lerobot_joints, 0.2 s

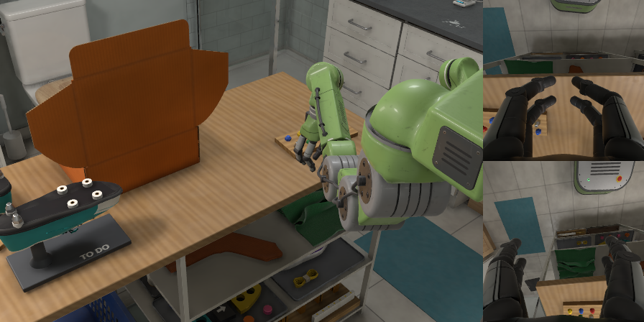R joints 24 -31 86 60 114 155 0, 416 -344 113, 0 0 -100, 0 100 0, 126, tips 18 -74 147, 18 74 147, -18 74 147, -18 -74 147. L joints -27 38 17 56 125 141 66, 585 -60 99, 2 0 -100, -5 100 0, 23, tips 18 20 147, 18 -20 147, -18 -20 146, -18 20 146. Torso joints 742. Base. Camera -348 738 982, 69 -42 -59, -51 -86 1
{"right_j1.pos": 23.6, "right_j2.pos": -30.7, "right_j3.pos": 86.0, "right_j4.pos": 60.1, "right_j5.pos": 114.0, "right_j6.pos": 154.9, "right_j7.pos": 0.4, "right_grip.pos": 100, "right_thumb_x.pos": 18.4, "right_thumb_y.pos": -73.8, "right_thumb_z.pos": 146.7, "right_index_x.pos": 18.4, "right_index_y.pos": 73.7, "right_index_z.pos": 146.7, "right_middle_x.pos": -18.4, "right_middle_y.pos": 73.6, "right_middle_z.pos": 146.7, "right_ring_x.pos": -18.4, "right_ring_y.pos": -73.6, "right_ring_z.pos": 146.7, "left_j1.pos": -27.3, "left_j2.pos": 37.9, "left_j3.pos": 17.0, "left_j4.pos": 55.8, "left_j5.pos": 124.6, "left_j6.pos": 141.0, "left_j7.pos": 65.5, "left_grip.pos": 19, "left_thumb_x.pos": 18.4, "left_thumb_y.pos": 19.8, "left_thumb_z.pos": 146.6, "left_index_x.pos": 18.4, "left_index_y.pos": -19.7, "left_index_z.pos": 146.6, "left_middle_x.pos": -18.4, "left_middle_y.pos": -19.7, "left_middle_z.pos": 146.5, "left_ring_x.pos": -18.4, "left_ring_y.pos": 19.6, "left_ring_z.pos": 146.5, "t1.pos": 741.5, "forward.pos": 0.0, "left.pos": 0.0, "turn_left.pos": 0.0}

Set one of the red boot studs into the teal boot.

{"right_j1.pos": 23.7, "right_j2.pos": -30.4, "right_j3.pos": 85.8, "right_j4.pos": 59.9, "right_j5.pos": 114.1, "right_j6.pos": 154.8, "right_j7.pos": 0.4, "right_grip.pos": 100, "right_thumb_x.pos": 18.4, "right_thumb_y.pos": -73.8, "right_thumb_z.pos": 146.7, "right_index_x.pos": 18.4, "right_index_y.pos": 73.6, "right_index_z.pos": 146.7, "right_middle_x.pos": -18.4, "right_middle_y.pos": 73.6, "right_middle_z.pos": 146.7, "right_ring_x.pos": -18.4, "right_ring_y.pos": -73.6, "right_ring_z.pos": 146.7, "left_j1.pos": -27.4, "left_j2.pos": 38.2, "left_j3.pos": 16.7, "left_j4.pos": 55.6, "left_j5.pos": 124.8, "left_j6.pos": 140.7, "left_j7.pos": 65.7, "left_grip.pos": 19, "left_thumb_x.pos": 18.4, "left_thumb_y.pos": 20.0, "left_thumb_z.pos": 146.6, "left_index_x.pos": 18.4, "left_index_y.pos": -20.0, "left_index_z.pos": 146.7, "left_middle_x.pos": -18.4, "left_middle_y.pos": -20.5, "left_middle_z.pos": 146.6, "left_ring_x.pos": -18.4, "left_ring_y.pos": 20.4, "left_ring_z.pos": 146.6, "t1.pos": 741.5, "forward.pos": 2.2, "left.pos": -1.7, "turn_left.pos": -0.1}
